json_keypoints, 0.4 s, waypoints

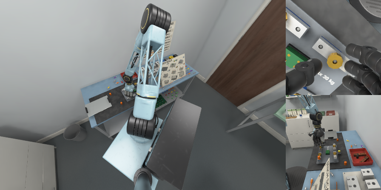R 396 -338 98, 0 0 -100, -14 99 0, 36, tips 0 -31 176, 30 28 178, 0 29 178, -30 28 178. Base. Camera -25 140 968, 28 -50 -82, -87 -50 0
{"arm": {"points": [396.6, -337.6, 218.0, 400.4, -365.5, 98.1, 392.6, -309.7, 98.0], "thumb": [0.0, -30.9, 175.7], "index": [30.3, 28.0, 178.1], "middle": [0.0, 28.8, 178.1], "ring": [-30.3, 27.7, 177.6]}, "base": [0.0, 0.0, 0.000]}

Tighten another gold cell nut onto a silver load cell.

{"arm": {"points": [397.7, -336.1, 217.9, 419.3, -354.6, 97.9, 375.6, -318.0, 97.9], "thumb": [0.0, -31.4, 176.0], "index": [30.3, 28.3, 178.2], "middle": [0.0, 29.5, 178.2], "ring": [-30.3, 27.9, 177.6]}, "base": [0.1, -0.1, 0.000]}
